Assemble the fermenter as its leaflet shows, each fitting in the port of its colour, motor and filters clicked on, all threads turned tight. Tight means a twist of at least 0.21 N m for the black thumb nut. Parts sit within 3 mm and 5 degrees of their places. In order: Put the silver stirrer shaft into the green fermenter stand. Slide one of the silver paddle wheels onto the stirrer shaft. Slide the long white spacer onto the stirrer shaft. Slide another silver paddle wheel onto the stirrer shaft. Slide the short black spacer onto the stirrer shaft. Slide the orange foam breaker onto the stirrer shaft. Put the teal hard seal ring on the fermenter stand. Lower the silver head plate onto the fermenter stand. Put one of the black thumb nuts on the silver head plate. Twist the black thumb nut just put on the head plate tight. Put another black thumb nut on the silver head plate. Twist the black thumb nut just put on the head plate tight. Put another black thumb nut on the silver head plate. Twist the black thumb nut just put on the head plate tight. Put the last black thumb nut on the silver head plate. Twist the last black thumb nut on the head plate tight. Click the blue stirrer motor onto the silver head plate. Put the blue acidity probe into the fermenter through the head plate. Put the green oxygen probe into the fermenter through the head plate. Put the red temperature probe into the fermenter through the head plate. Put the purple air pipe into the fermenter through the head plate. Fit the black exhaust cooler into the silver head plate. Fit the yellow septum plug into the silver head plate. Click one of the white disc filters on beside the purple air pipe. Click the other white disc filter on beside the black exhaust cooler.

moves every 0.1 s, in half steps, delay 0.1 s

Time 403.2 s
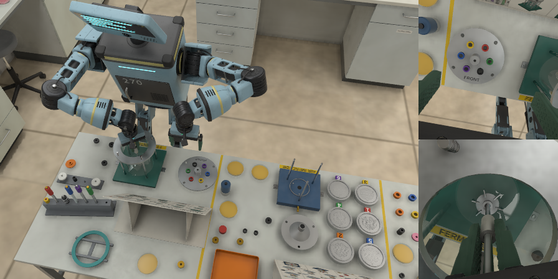C554 R413847485498600499411498454017e342765496 L477810464500600500402500519110e546747499

hold
R500500500
hold
hold
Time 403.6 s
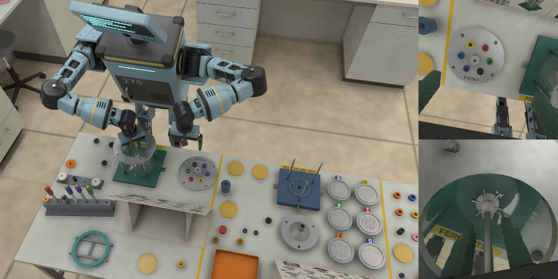C554 R413847485498600499411498454032e342765496 L477810464500600500402500519110e546747499

hold
R500470500
R500438500501500498500e492460507
R501412498e488446512
R496402500501500498500e482446516
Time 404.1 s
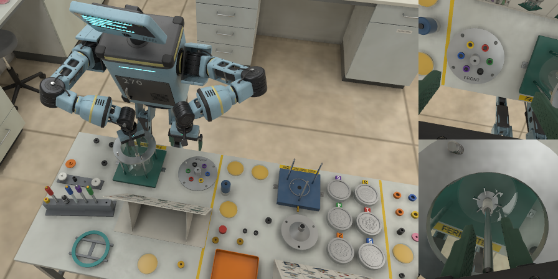C554 R413840485499600499411499454032e341761497 L477810464500600500402500519110e546747499

R466414502e457454526
R431438505e430468535
R406460506e411482544
R395478508e405494550
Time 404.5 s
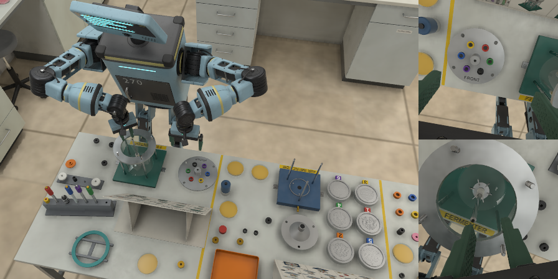C554 R403821486500600499411500454032e327750505 L477810464500600500402500519110e546747499

R391482506e405498559
R391480506e411500566
R390482508e415504572
R393484507e423508574
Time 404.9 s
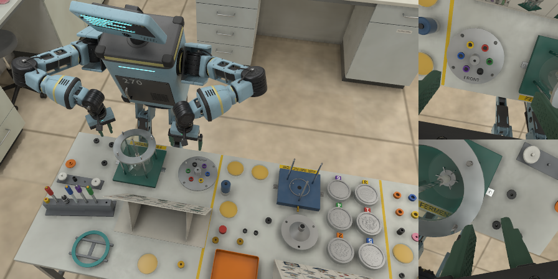C554 R379817488500600500411500454032e307751519 L477810464500600500402500519110e546747499

R391482506e427510580
R391484506e435514580
R394482505e444514580
R400482506e453516575
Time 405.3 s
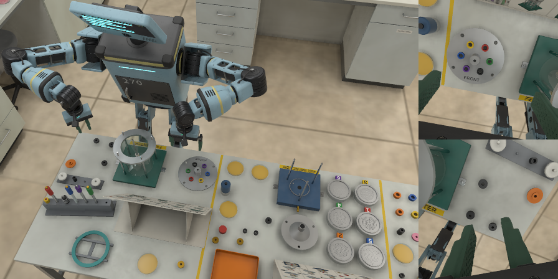C554 R359813489500600500411500454032e295753533 L477810464500600500402500519110e546747499

R420486506e468514558
R443492504e482508538
R471496500e491504518
hold
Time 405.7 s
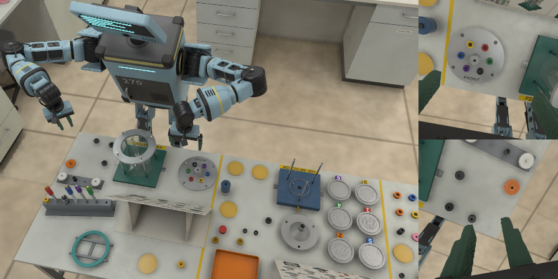C554 R340810490500600500411500454032e287756547 L477810464500600500402500519110e546747499

R500500500
hold
hold
hold
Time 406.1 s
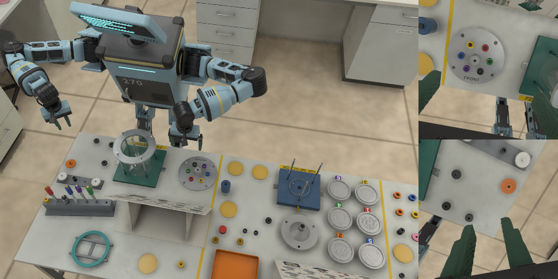C554 R340810491500600500411500454032e287756547 L477810464500600500402500519110e546747499

B499501500
B498505500
B496511501
B494516501
B492521501
